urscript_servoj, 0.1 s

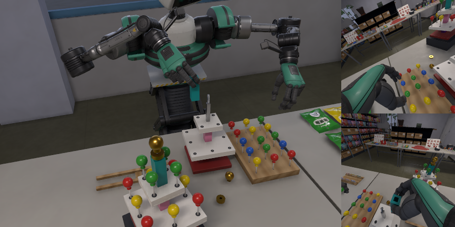R joints 96 50 -61 114 75 -74 78, 517 -60 360, 4 54 -84, 100 -6 1, 20, tips 15 28 124, 24 63 125, 7 63 126, -10 43 56, -22 41 51. L joints 83 77 -66 116 78 -62 45, 521 255 223, -1 -26 -96, -100 1 0, 46, tips 15 -16 124, 23 -77 126, 7 -78 125, -10 -40 66, -21 -39 59. Torso joints 227. Base. Camera 1254 -273 754, -82 15 -56, 21 98 -6
servoj([1.6733, 0.8771, -1.0625, 1.9929, 1.3105, -1.2924, 1.3629]) # right
rq_move(201) # right
set_thumb([0.015, 0.028, 0.124]) # right
set_index([0.024, 0.063, 0.125]) # right
set_middle([0.007, 0.063, 0.126]) # right
set_ring([-0.010, 0.043, 0.056]) # right
set_little([-0.022, 0.041, 0.051]) # right
servoj([1.4562, 1.3361, -1.1580, 2.0169, 1.3561, -1.0908, 0.7874]) # left
rq_move(133) # left
set_thumb([0.015, -0.016, 0.124]) # left
set_index([0.023, -0.077, 0.126]) # left
set_middle([0.007, -0.078, 0.125]) # left
set_ring([-0.010, -0.040, 0.066]) # left
set_little([-0.021, -0.039, 0.059]) # left
set_torso([0.227])
set_base([0.000, 0.000, 0.0000])

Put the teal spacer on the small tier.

servoj([1.7080, 0.8152, -1.0598, 1.9849, 1.3033, -1.3337, 1.4098]) # right
rq_move(240) # right
set_thumb([0.017, 0.049, 0.117]) # right
set_index([0.022, 0.053, 0.122]) # right
set_middle([0.006, 0.051, 0.121]) # right
set_ring([-0.011, 0.044, 0.055]) # right
set_little([-0.021, 0.041, 0.051]) # right
servoj([1.4562, 1.3358, -1.1580, 2.0174, 1.3558, -1.0906, 0.7883]) # left
set_base([0.000, 0.000, 0.0001])
